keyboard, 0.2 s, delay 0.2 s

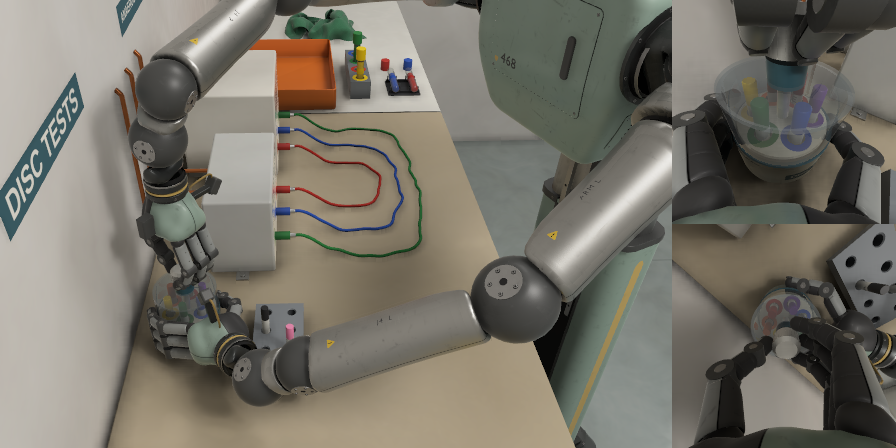R -231 661 725, -1 100 -1, 84 0 -54, 27, tips 0 -21 144, 23 16 145, 0 24 147, -23 15 145. L -229 752 724, -59 25 77, 80 1 60, 94, tips 0 54 145, 23 -55 146, 0 -58 147, -23 -59 147. Base. Camera 790, 1 62 79, 100 -2 0

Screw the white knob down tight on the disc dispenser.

R> d1 e23 x15 L> x15
